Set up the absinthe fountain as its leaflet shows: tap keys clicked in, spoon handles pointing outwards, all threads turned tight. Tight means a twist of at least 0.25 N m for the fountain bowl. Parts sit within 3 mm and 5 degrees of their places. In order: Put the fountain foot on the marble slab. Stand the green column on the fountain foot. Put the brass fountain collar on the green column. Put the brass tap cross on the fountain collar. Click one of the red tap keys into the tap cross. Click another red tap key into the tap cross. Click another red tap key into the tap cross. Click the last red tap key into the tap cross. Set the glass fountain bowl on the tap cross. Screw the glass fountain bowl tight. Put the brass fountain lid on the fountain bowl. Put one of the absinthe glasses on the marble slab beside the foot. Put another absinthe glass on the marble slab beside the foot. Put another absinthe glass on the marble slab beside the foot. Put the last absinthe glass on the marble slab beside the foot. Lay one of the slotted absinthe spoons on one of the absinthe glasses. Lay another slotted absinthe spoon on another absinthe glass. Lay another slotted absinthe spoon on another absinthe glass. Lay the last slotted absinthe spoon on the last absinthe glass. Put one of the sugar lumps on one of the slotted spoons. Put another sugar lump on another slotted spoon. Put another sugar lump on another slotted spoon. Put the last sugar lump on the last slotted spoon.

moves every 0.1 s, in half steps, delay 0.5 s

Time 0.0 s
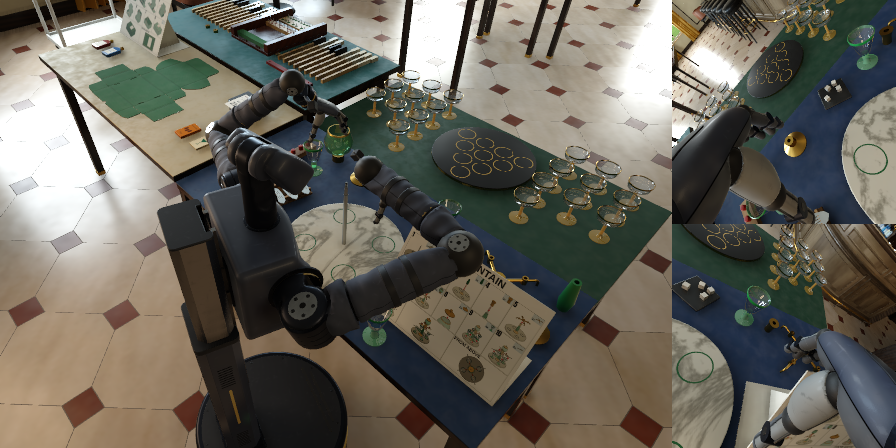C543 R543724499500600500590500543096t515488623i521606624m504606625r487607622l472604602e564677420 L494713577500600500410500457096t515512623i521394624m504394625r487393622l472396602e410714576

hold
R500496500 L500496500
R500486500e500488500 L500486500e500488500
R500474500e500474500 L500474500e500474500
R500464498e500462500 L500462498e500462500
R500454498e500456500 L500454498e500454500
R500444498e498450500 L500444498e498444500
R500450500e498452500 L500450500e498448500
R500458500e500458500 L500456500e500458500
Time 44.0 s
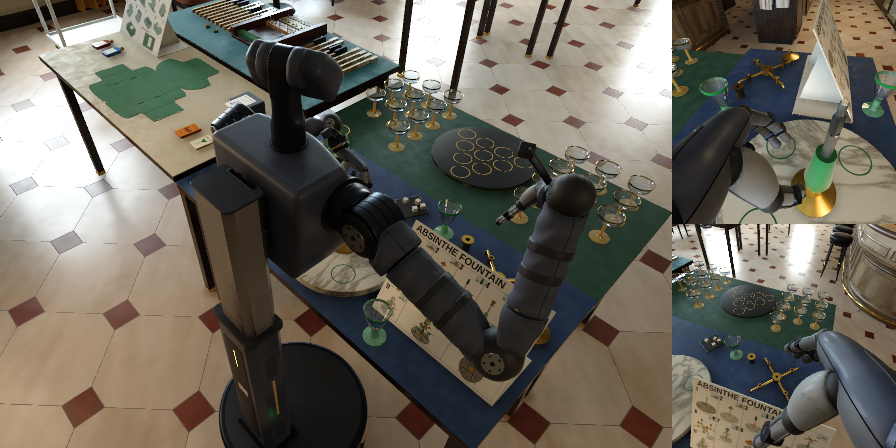C543 R594662440465587536572500570096t515488623i521606624m504606625r487607622l472604602e575689370 L513742542485583446404500527052t515487624i524420625m506420625r490459564l478461558e421718563

L490490541496562502500
L492490537496556502500
L493492527498542502500e553474526
L494494515500524502500e526478519
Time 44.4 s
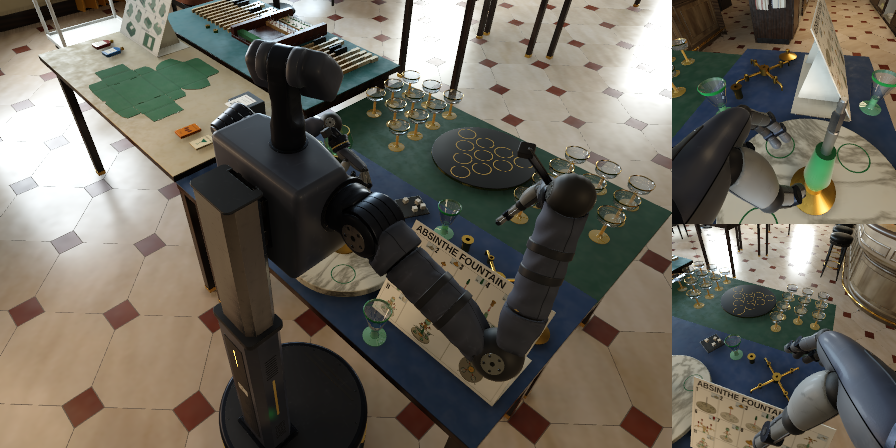C543 R594662439465587536572500570096t515488623i521606624m504606625r487607622l472604602e575689370 L512742543482583447405500532052t515487624i524420625m506420625r490460566l479461560e423718564

Le509488509
hold
hold
hold
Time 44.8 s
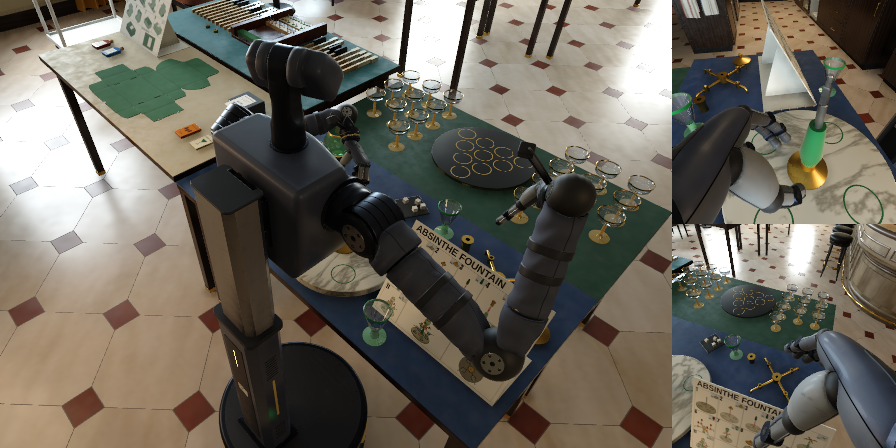C543 R595662440465587536572500570096t515488623i521606624m504606625r487607622l472604602e575689370 L510740551462581455425501566052t515487624i524420625m506420625r490460566l479461560e437715569

Le496480515
Le489460527
Le489452531
Le491452529
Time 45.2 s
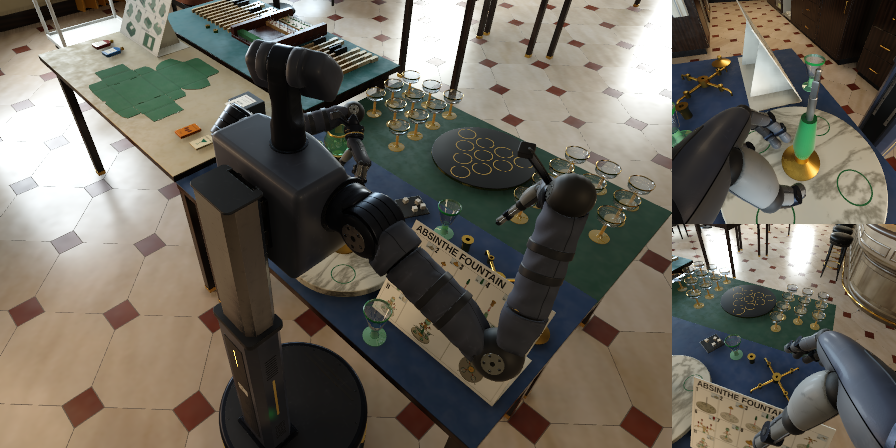C543 R594662440465587536572500570096t515488623i521606624m504606625r487607622l472604602e575689370 L509740553457581460432500573052t515487624i524420625m506420625r490460566l479461560e441712572

L500500500e495452527
Le499452524
Le501448524
Le502450522
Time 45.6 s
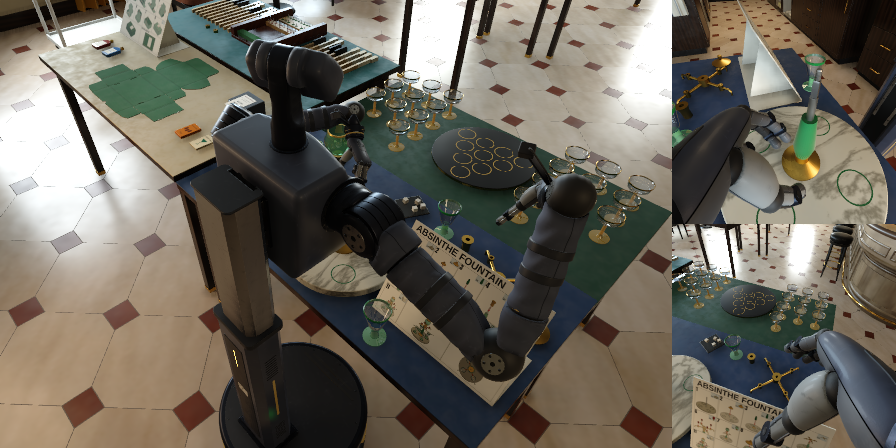C543 R594662439465587536572500570096t515488623i521606624m504606625r487607622l472604602e575689370 L509740553457581460432500573052t515487624i524420625m506420625r490460566l479461560e439707575

Le504454518
Le508454515
Le507456513
L500500500500500500500e511454513
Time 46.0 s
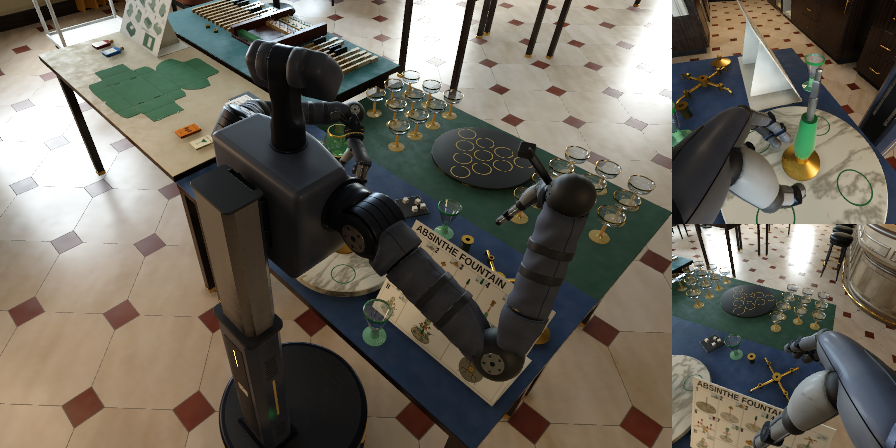C543 R594662440465587536572500570096t515488623i521606624m504606625r487607622l472604602e575689370 L509740553457581460432500573052t515487624i524420625m506420625r490460566l479461560e438697580

Le511456511
Le517452510
L498500500
hold
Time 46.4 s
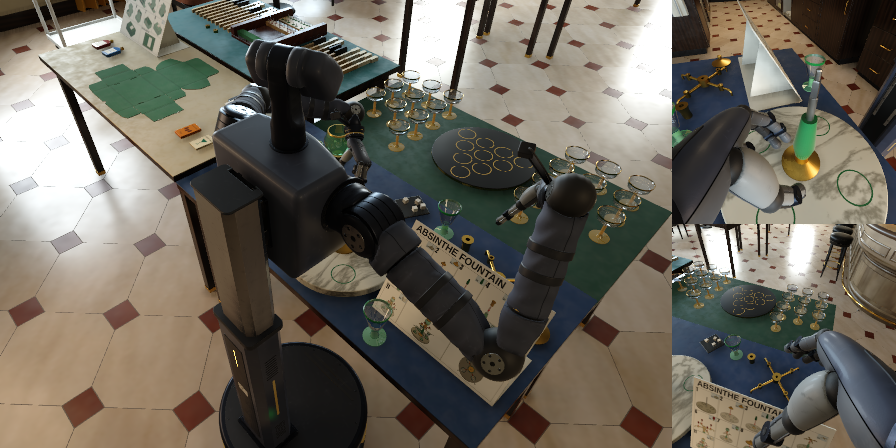C543 R594662440465587536572500570096t515488623i521606624m504606625r487607622l472604602e575689370 L509740553457581460432500573052t515487624i524420625m506420625r490460566l479461560e439686585

hold
hold
L497502508498514502500e522496500
L494502517498530502500
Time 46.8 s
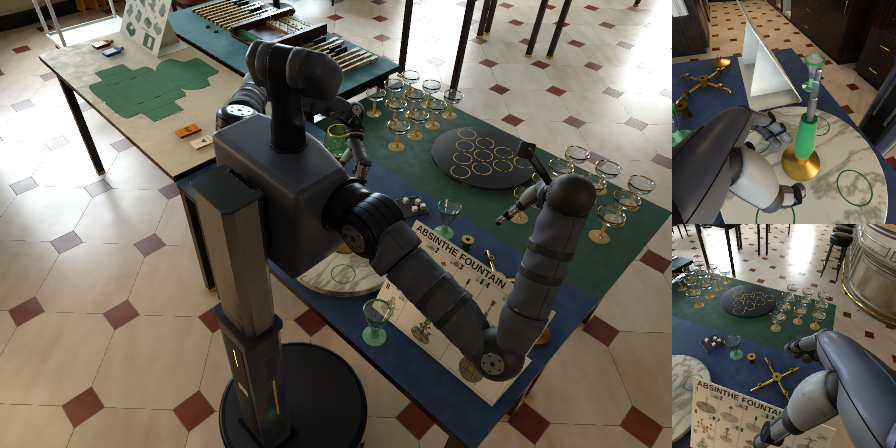C543 R594662440465587536572500570096t515488623i521606624m504606625r487607622l472604602e575689370 L509740553457581460432500573052t515487624i524420625m506420625r490460566l479461560e442677587

L493502527498544502500
L490504533498554504500
L488510536499560506500
L486514536499560506500e573504484
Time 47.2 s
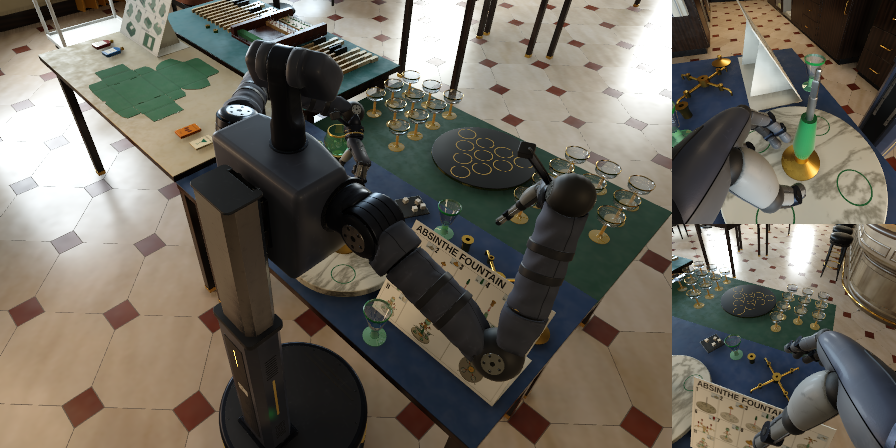C543 R594662440465587536572500570096t515488623i521606624m504606625r487607622l472604602e575689370 L508740553456580460433500574052t515487624i524420625m506420625r490460566l479461560e442675587

L484522538499560506500e566504481
L482528540500560504500e560508481
L482536540501562506500e554514478
L482540542501560506500e552508478
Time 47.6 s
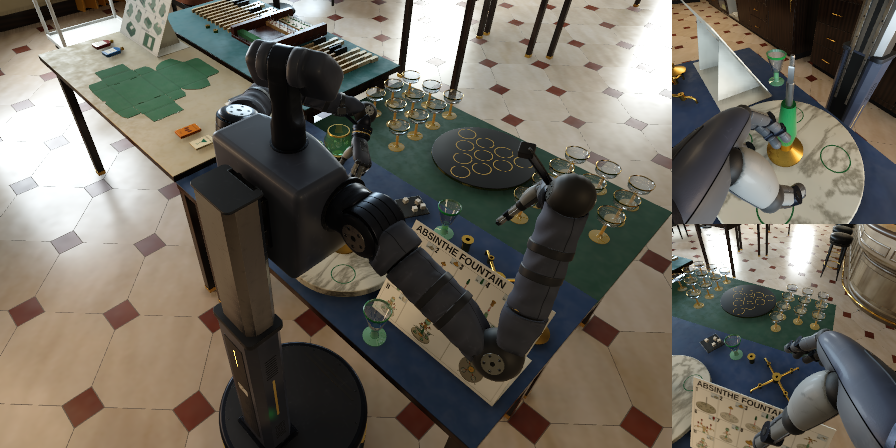C543 R594662440465587536572500570096t515488623i521606624m504606625r487607622l472604602e575689370 L506741561442578479467500594052t515487624i524420625m506420625r490460566l479461560e457677585

L484536536502550504500e542498483
L489524527502538504500e529496487
L494512515502520502500e517500494
hold
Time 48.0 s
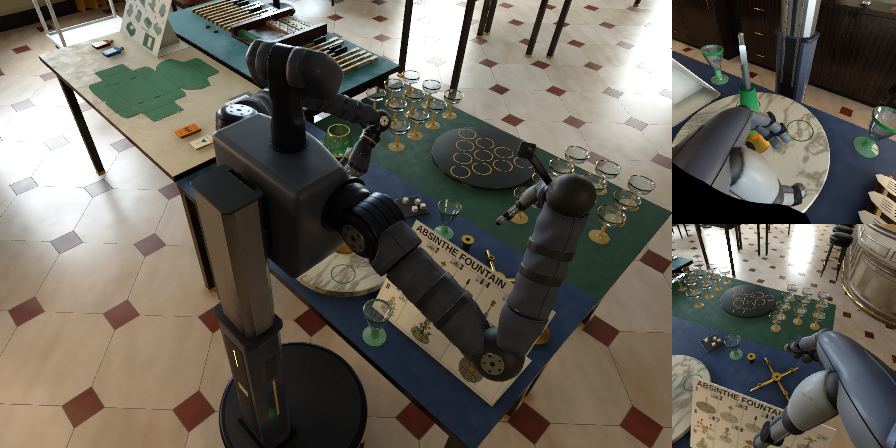C543 R594662439465587536572500570096t515488623i521606624m504606625r487607622l472604602e575689370 L502746569436577503505501600052t515487624i524420625m506420625r490460566l479461560e467678582

hold
L500500500500500500500
hold
B500500494
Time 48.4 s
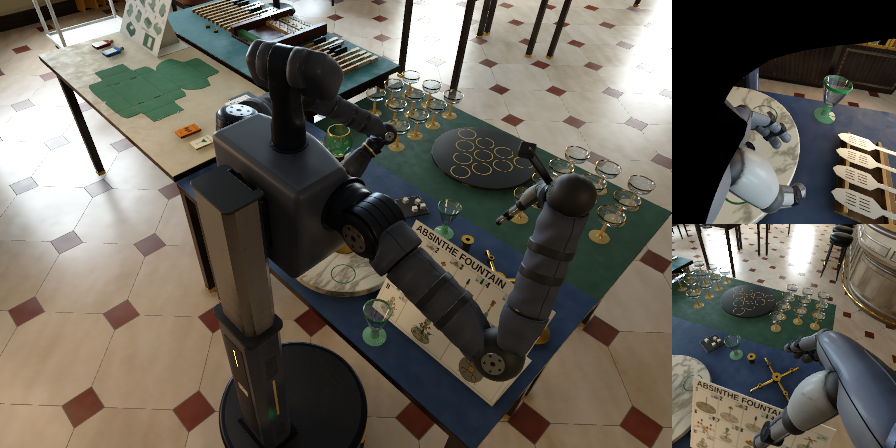C543 R594662439465587536572500570096t515488623i521606624m504606625r487607622l472604602e575689370 L499752577438574525537501593052t515487624i524420625m506420625r490460566l479461560e476678579

B500500483
B500500469
R500500496 B500500457
L502500496 B500500447
R500500496 B499500439
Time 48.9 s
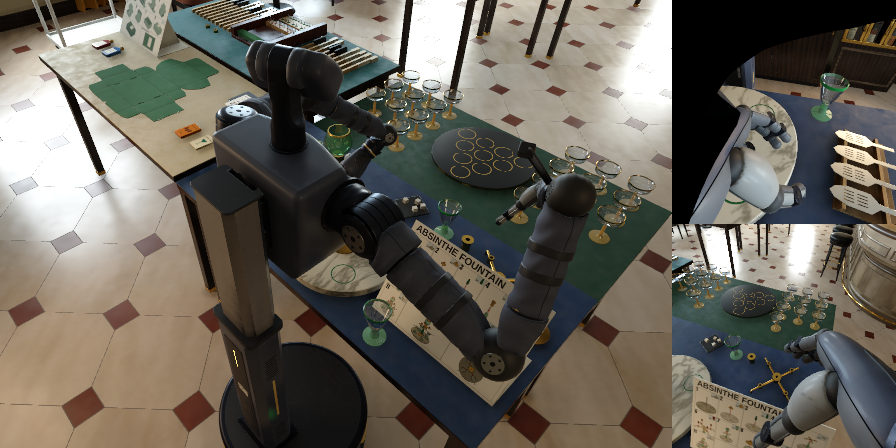C543 R594662440465587536572500570096t515488623i521606624m504606625r487607622l472604602e575689370 L499753577438574525538500592052t515487624i524420625m506420625r490460566l479461560e476678578

B499500432
L500498500500502500500 B500500427
R498500498 B500500423
B499500422
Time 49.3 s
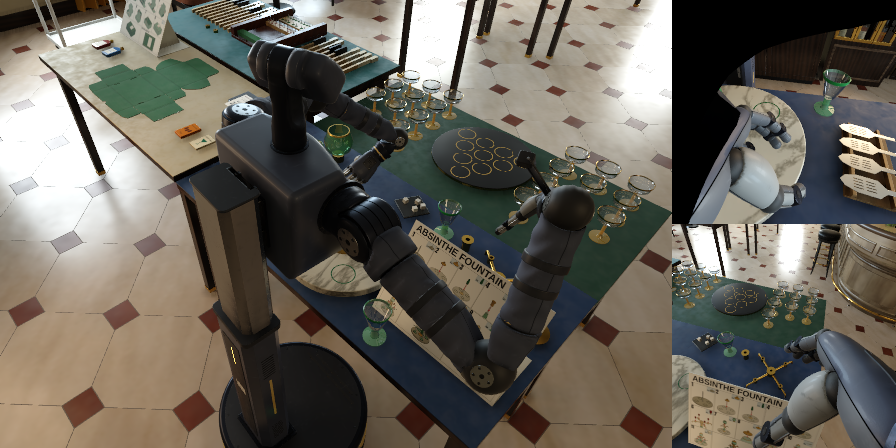C543 R592662427469587539578500562096t515488623i521606624m504606625r487607622l472604602e564690358 L512753574441574531547500588052t515487624i524420625m506420625r490460566l479461560e492679576

R500500498 B499500424
B500500427
L498500500 B500500432
B499500439
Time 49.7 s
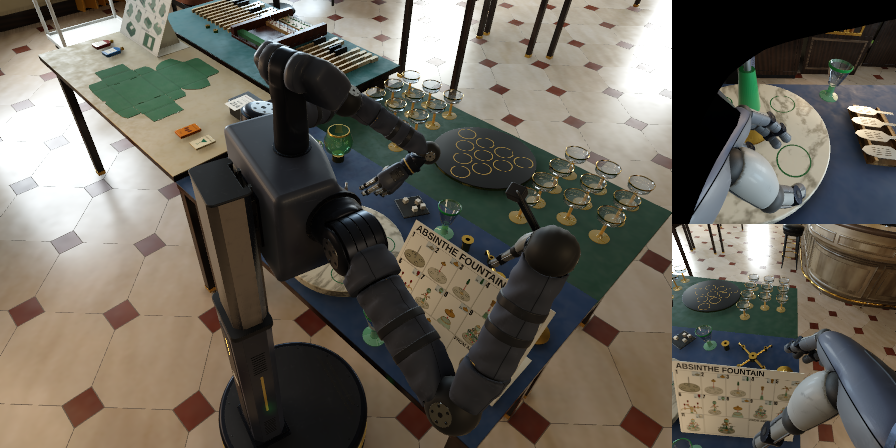C543 R585662404476587544588500547096t515488623i521606624m504606625r487607622l472604602e548690344 L533753563448574542563500578052t515487624i524420625m506420625r490460566l479461560e511679571

B499500448
R500498504 B500500458
L498500502 B500500469
B500500482
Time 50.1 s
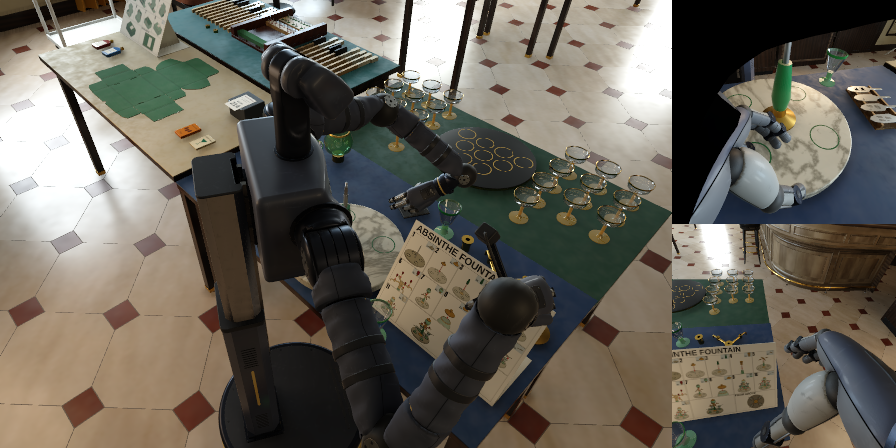C543 R571662378487586548597500526096t515488623i521606624m504606625r487607622l472604602e521690328 L556753545459574553579500561052t515487624i524420625m506420625r490460566l479461560e537679557

B501500491
R502500504 L498500504500498500500 B504500486
R502500502 L500500502 B509500469
B514499454
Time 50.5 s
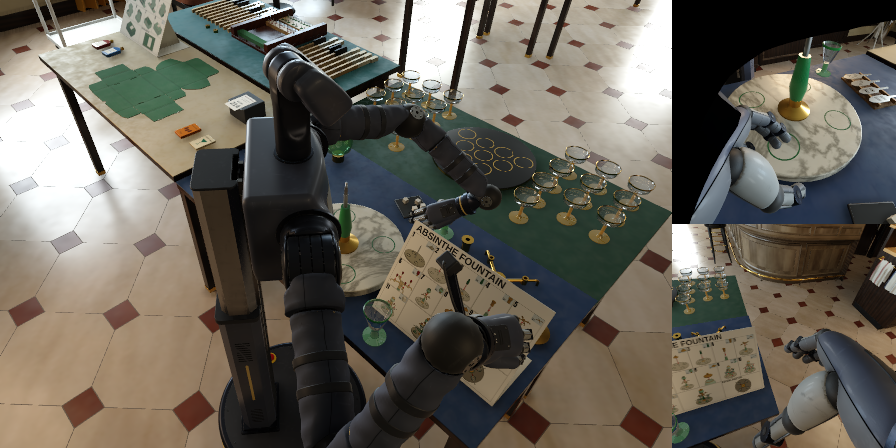C543 R557662362495586550600500510096t515488623i521606624m504606625r487607622l472604602e500690321 L570753530468574559588500548052t515487624i524420625m506420625r490460566l479461560e552679545

R501502494 L503500494 B516499449
B514499456
R498500500 B509500472
hold
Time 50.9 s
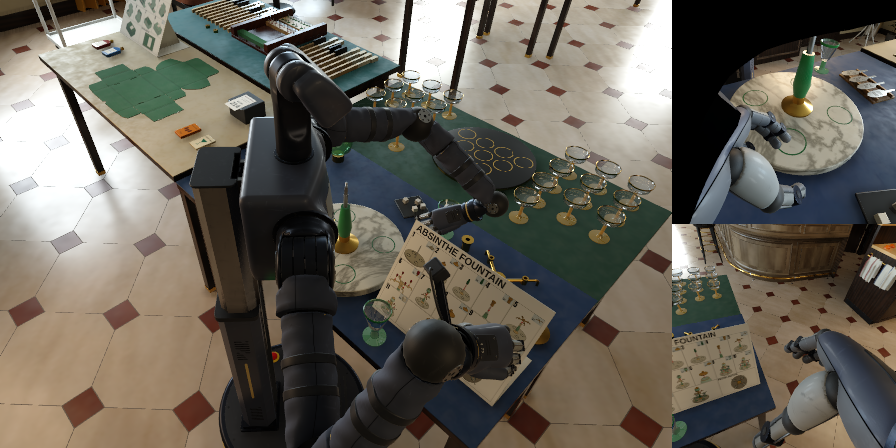C543 R554661359497587550600500505096t515488623i521606624m504606625r487607622l472604602e494689319 L573753525470574560590500544052t515487624i524420625m506420625r490460566l479461560e557679541

R497496508 L495500509
hold
hold
hold
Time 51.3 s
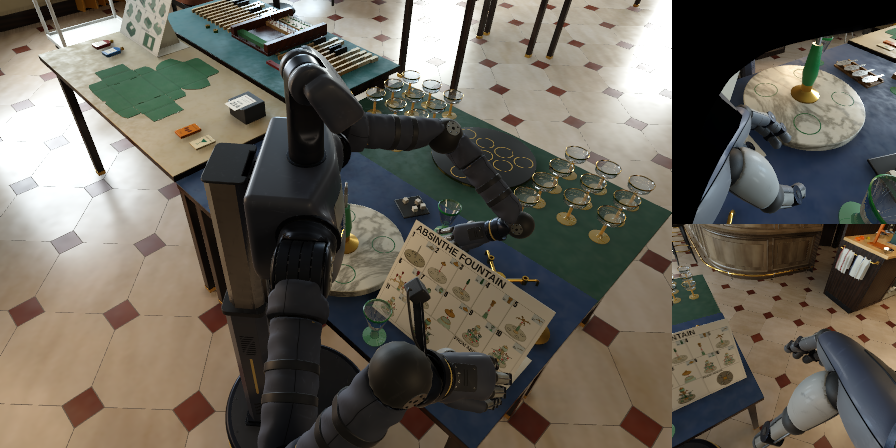C543 R547662347504586550600501491096t515488623i521606624m504606625r487607622l472604602e481690317 L589753508479574564595500531052t515487624i524420625m506420625r490460566l479461560e575679527

hold
hold
hold
L505510508500512500500
